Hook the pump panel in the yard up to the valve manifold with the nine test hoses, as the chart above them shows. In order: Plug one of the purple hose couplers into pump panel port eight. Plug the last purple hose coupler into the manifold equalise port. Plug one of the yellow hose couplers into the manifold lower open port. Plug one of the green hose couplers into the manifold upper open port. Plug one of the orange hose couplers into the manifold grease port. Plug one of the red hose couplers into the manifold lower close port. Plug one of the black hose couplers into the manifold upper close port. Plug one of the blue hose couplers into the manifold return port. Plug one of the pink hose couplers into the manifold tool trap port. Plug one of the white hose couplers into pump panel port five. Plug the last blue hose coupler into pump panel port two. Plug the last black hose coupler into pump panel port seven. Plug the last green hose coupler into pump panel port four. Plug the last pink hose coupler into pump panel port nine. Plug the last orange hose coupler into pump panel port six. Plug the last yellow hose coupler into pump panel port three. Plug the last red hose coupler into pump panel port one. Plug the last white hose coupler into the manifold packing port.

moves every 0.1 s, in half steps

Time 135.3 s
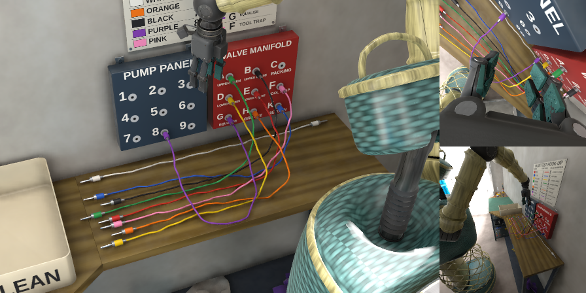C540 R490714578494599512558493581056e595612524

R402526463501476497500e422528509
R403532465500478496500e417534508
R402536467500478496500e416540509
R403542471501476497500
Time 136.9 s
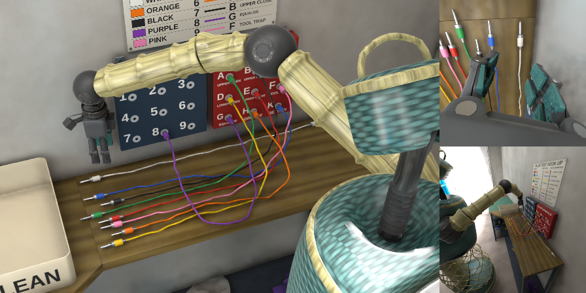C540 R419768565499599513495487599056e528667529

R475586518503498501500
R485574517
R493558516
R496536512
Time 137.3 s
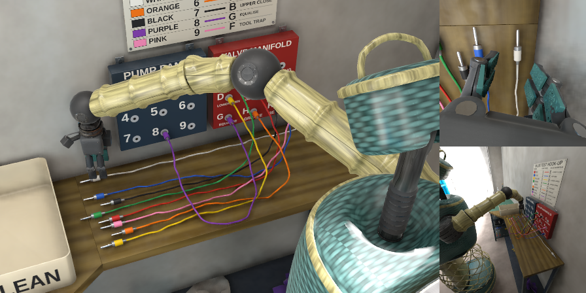C540 R414784568499599514494486599056e522680529

R500516504
hold
hold
R501500502
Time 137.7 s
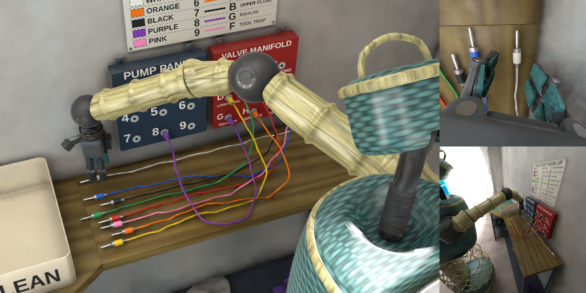C540 R414786569499599514494486599056e521681530

R501508502500500500480
R499520503
R500528504500502500500
R500532504500504500500
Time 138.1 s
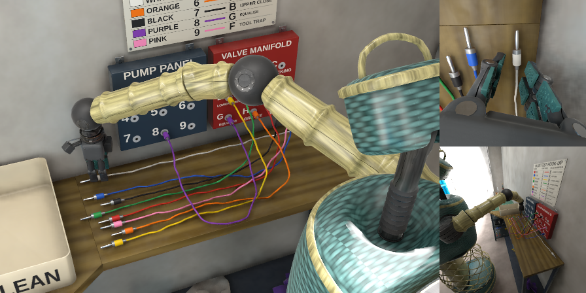C540 R414790569499599514494486599036e521684530

R501528504
R501526502e501520508
R501520502
R500516504
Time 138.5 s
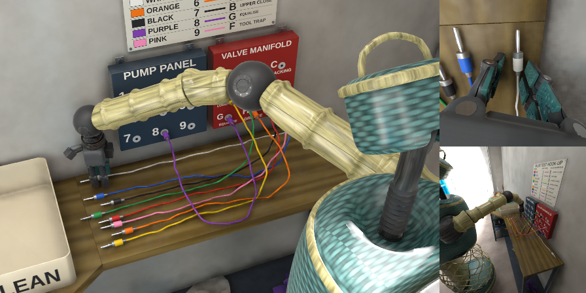C540 R414795570499599514495486599036e520688531

R499508503
R500508500
hold
hold
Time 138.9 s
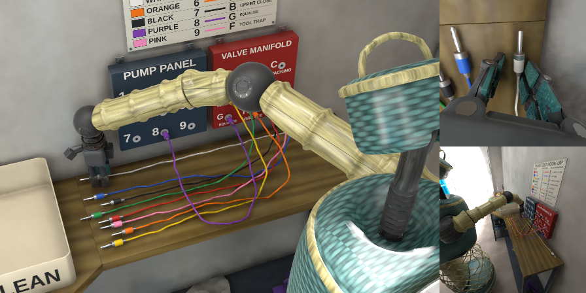C540 R414796570499599514495486599036e520689531

R500506500
R500504500
R500502500
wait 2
R500502500501500502464
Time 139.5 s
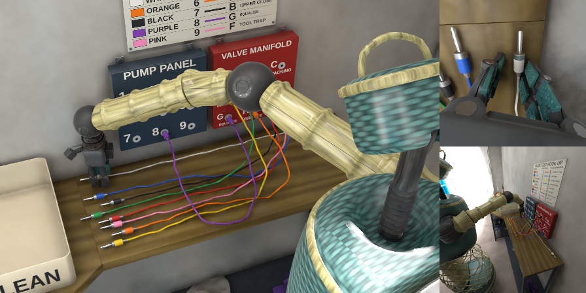C540 R414796570499599514495486599036e520689531

hold
hold
hold
hold
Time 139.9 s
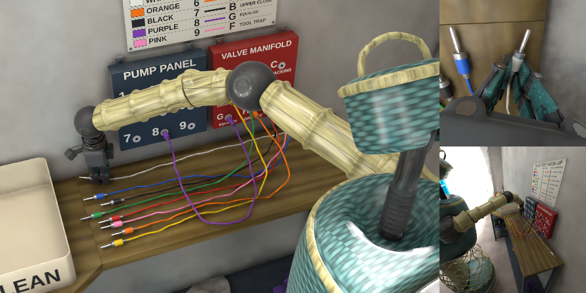C540 R414796570498599514496486599014e520689531

hold
R500500500
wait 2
R503476492
R509452486500504500500
R516432481497514499500
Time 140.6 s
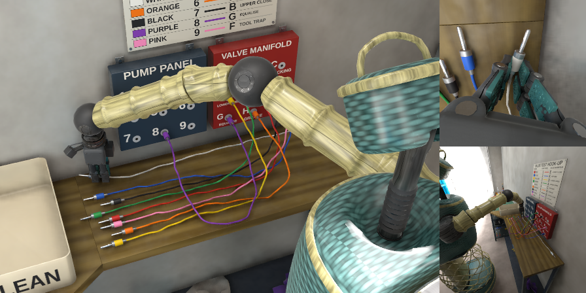C540 R415791569498599514497486599014e521684531

R524430478496526500500
R527432481496534500500
R530436484496536500500
R533436485496538500500e526444496
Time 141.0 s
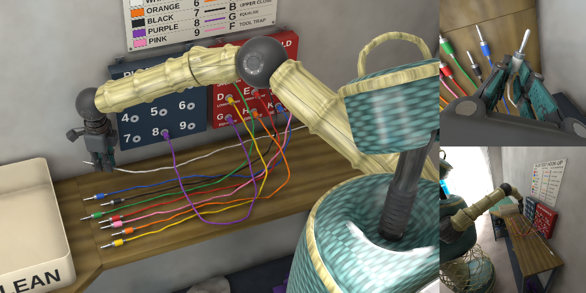C540 R421777565501599512519488598014e526669528

R537438486496538500500
R541440489494538500500
R541442491494538502500
R544444492496538501500
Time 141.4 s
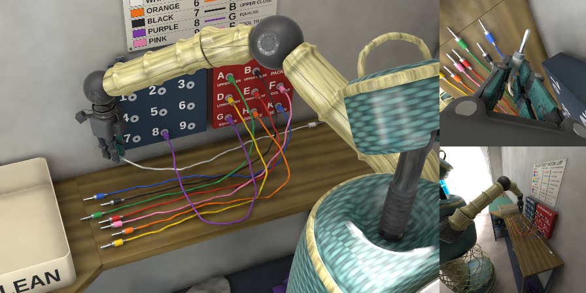C540 R429764562502600508545492589014e533656527

R547446495496538501500
R551448498496538501500
R554450501496538501500
R556456502496538501500
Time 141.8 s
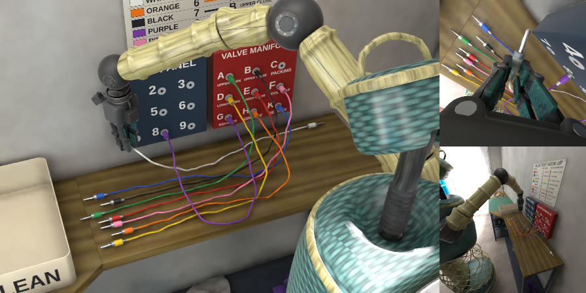C540 R440753561502600505569495573014e541643525

R560460505496538501500
R562466510497538503500e552454501
R565472514497536503500
R572482520497534503500
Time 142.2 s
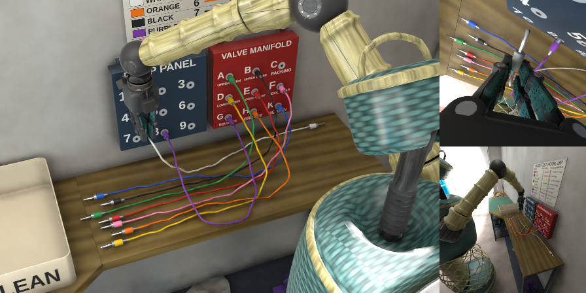C540 R453746563501600502586498551014e552632524

R573492523497530503500
R565508531498518501500
R552518536
R527520537499502498500
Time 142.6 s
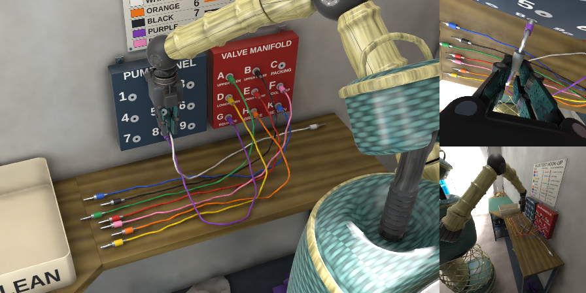C540 R467747570499600501593500538014e562627526

R505512530
R496506517
R498502505
hold
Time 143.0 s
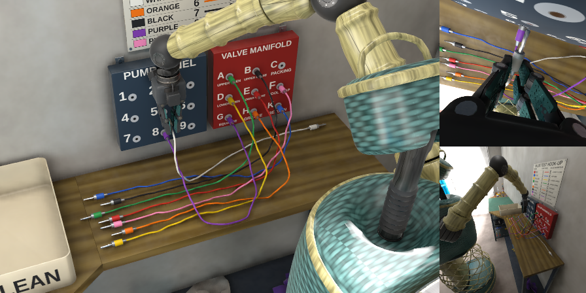C540 R468749574500600501593500537014e561630528

hold
R499498503
R497498508
R495498515
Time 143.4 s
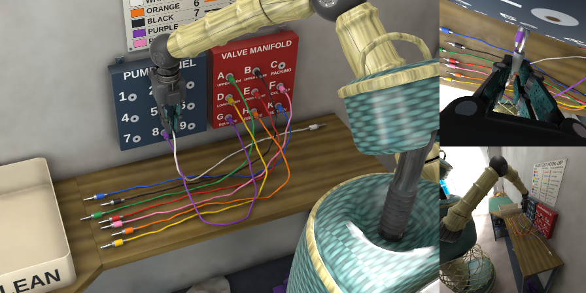C540 R468748575500600501593500537014e561630528

R496498517
R496500512
hold
hold
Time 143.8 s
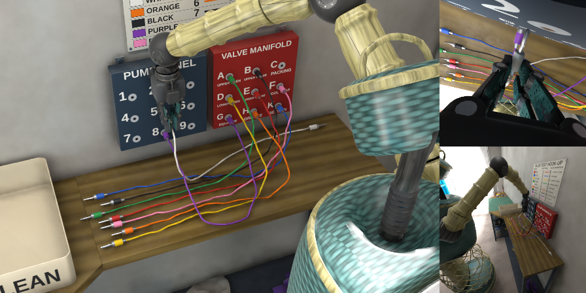C540 R467748575500600500593500537014e561631529

R500500489e505492496
R502502465e507482484
R495504436502494499500e496480472
R481504422502488499500
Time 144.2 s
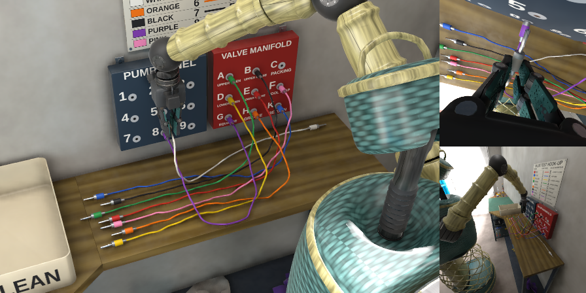C540 R467749569500600501592500539014e561628526

R463510433501478497500
R454518453500468496500
R448522471500464496500
R445524478501464497500
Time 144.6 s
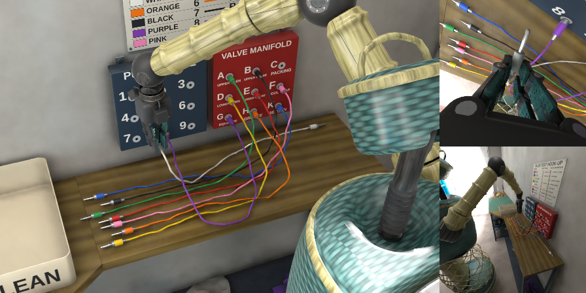C540 R458752558502600503582497557014e553631523

R441524486501464497500
R441528497504464499500
R441530503504464499500
R445530506504464499500e462552517
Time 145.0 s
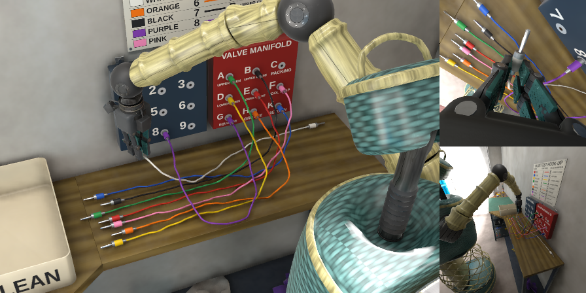C540 R445758556503600505563494577014e544640525

R446532510504464499500
R448536516504464499500
R449536518504464499500
R450538519504464500500
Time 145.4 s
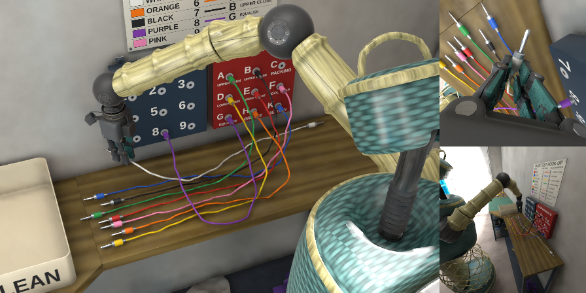C540 R434765559503600508540491591014e535653528

R452540521504464500500
R457540521504466500500
R457542523504464500500
R459546522504464500500
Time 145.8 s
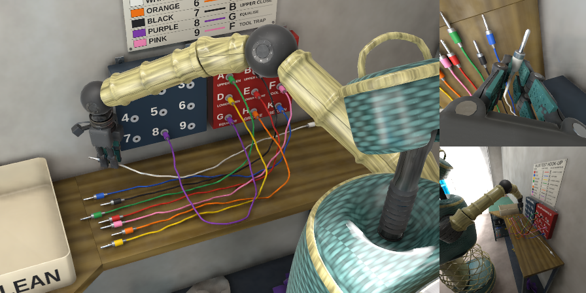C540 R424774564501599511514489598014e529666530

R460554524504468500500
R462562523505474502500
R469564520503484503500e477568507
R480558516e481560507
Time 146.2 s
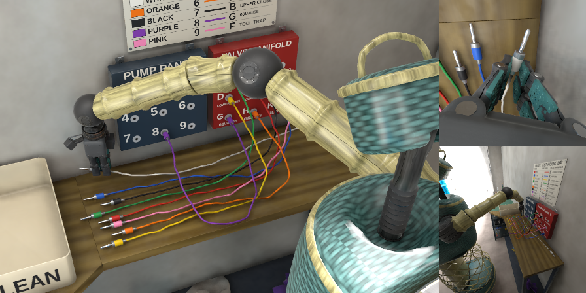C540 R416787569499599514495486599014e523681531

R489546511e486544503
R495532504e491524499
R499516498e496510500
Re498502501
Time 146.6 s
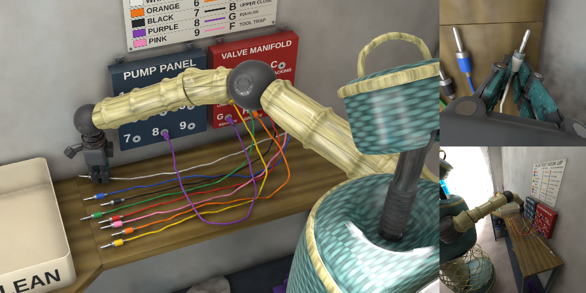C540 R414795570498599514495486599014e521688531

hold
hold
R500500500500500500510
hold
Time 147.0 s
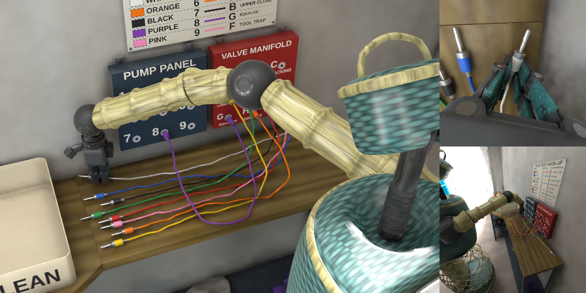C540 R414795570498599514495486599016e521688531

hold
hold
hold
hold
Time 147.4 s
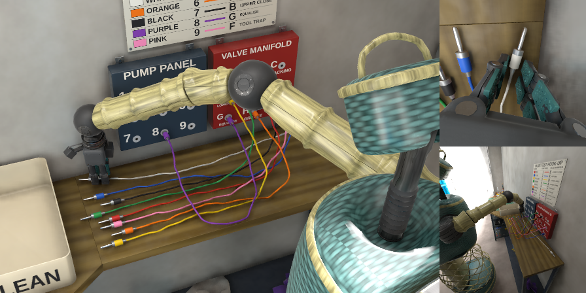C540 R414795570498599514495486599024e521688531

R500472496
R502446493502498499500
R503428490504494500500
R503436490504492500500
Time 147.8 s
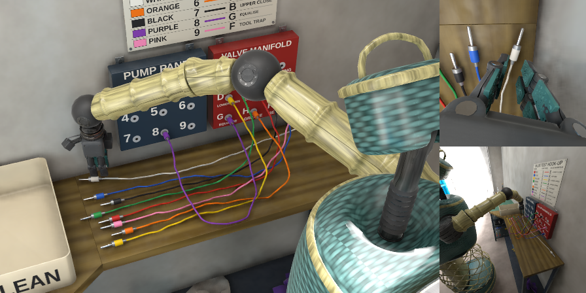C540 R415783569497599516492484598024e522681530

R499480498504494499500
R499526503
R499534503
hold
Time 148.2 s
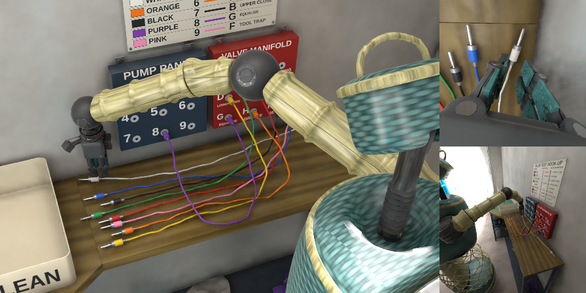C540 R414786569498599517490483598024e522680529

R500498500501500502500
hold
hold
hold
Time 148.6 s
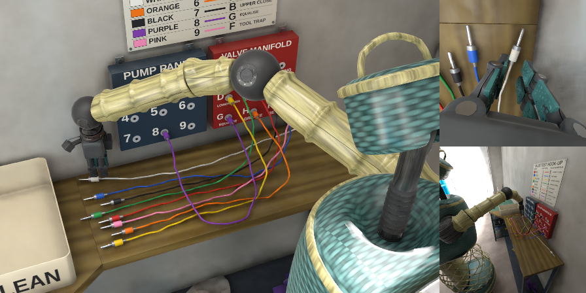C540 R414786569497598517491483598024e522680529

R502498499
R502498499500500500532
hold
hold
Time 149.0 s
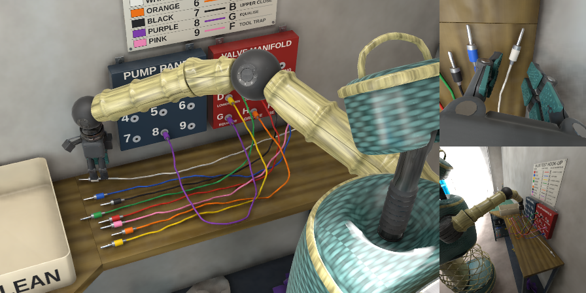C540 R414786569497598517491483598056e522680530

hold
hold
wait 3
R497512499497502499470e498518505
R496526500496504500500e495532510
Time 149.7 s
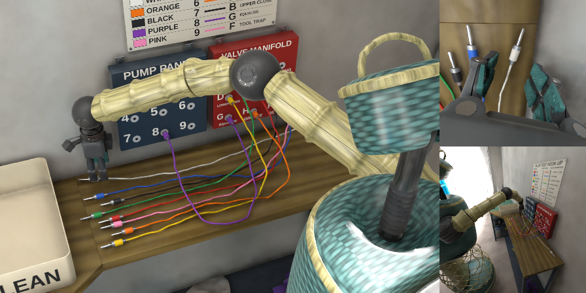C540 R414786569498599517491483598056e522681530

R494534502496504500500
R496532501497504499500
R497528499
R498524501
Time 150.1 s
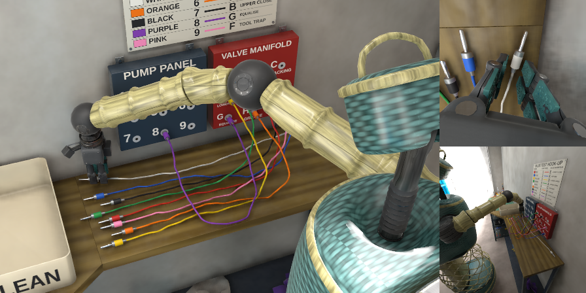C540 R413793569499599514494486599026e520688531

R500518504
R501512504
R500506500
hold
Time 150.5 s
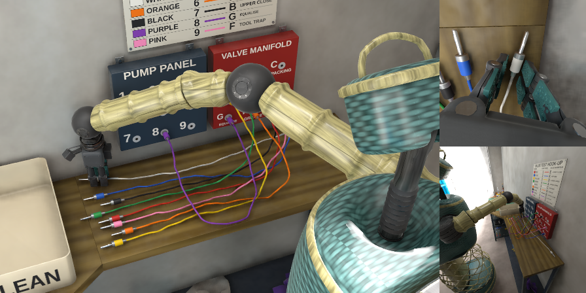C540 R413796570499599514494485599026e520690531

hold
R500504500498500501474
hold
hold
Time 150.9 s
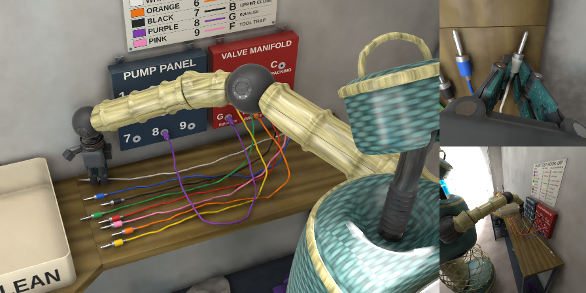C540 R413796570499599514494486599015e520690531

hold
hold
hold
R503478492500502500500
R509454486500504500500
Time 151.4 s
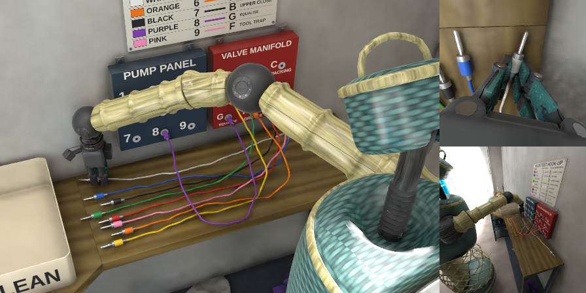C540 R413795569499599514494486599014e520689531

R518432480500514500500
R524426480498526501500
R527428481496534500500e524436495
R530434482494538500500
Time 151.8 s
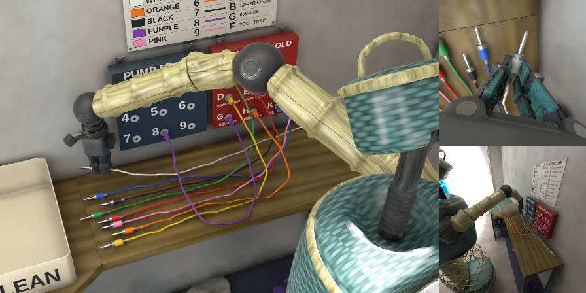C540 R418780565500599513511487599014e524674529

R535438484494538500500
R538436488496538500500
R541440489496538500500
R541442491496538500500
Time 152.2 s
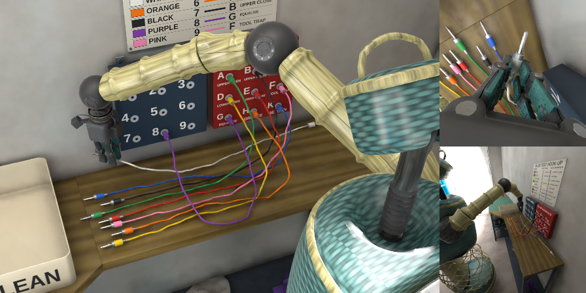C540 R426767562502600509538490592014e530660528

R545444494494540502500
R547444495494540502500e543444501
R552448497496538501500
R554452501496538501500
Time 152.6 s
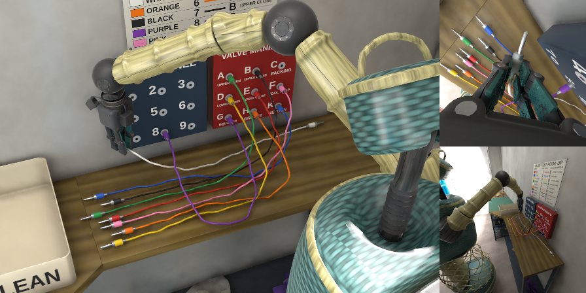C540 R436755561503600506563494577014e539647526

R556456502494538502500
R560458507496538501500
R564466510497538503500
R565472514497538503500
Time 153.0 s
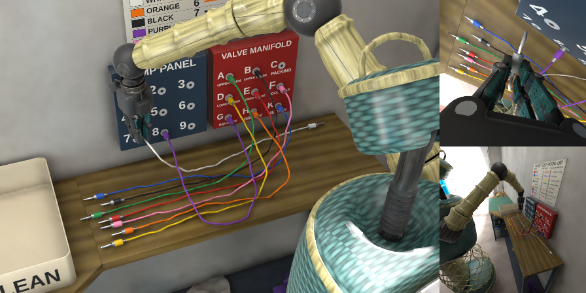C540 R449747562501600503582498556014e550635525

R570482520497534503500e553462505
R575492527498530501500e556468511
R567508534498518501500
R553518537
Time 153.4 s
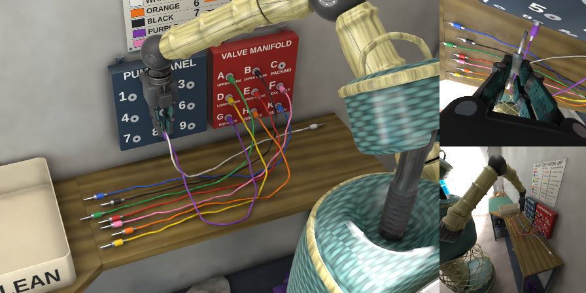C540 R465745568499600501593500538014e561628527

R526518535
R506512532
R496504519
hold
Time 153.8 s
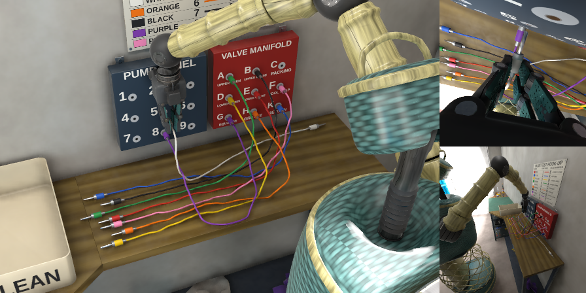C540 R468748574500600501593500538014e563630530

hold
R500500500500502500500
R500500500
R500500500500500500500
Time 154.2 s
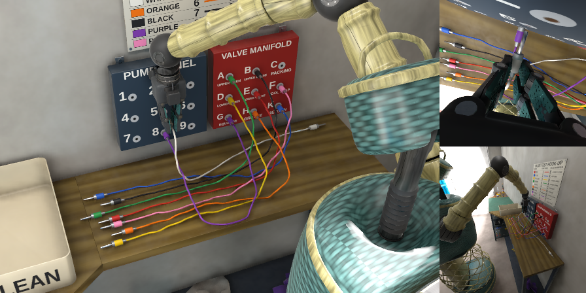C540 R468748574500600501593500537014e562630530

hold
R499500503
R497502508
R494502513
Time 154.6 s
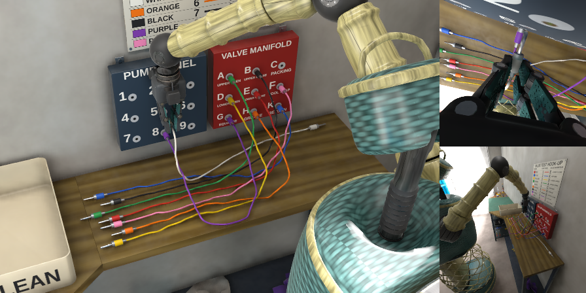C540 R467748575500600501593500537014e562631530

R493500516
hold
R499498503
hold
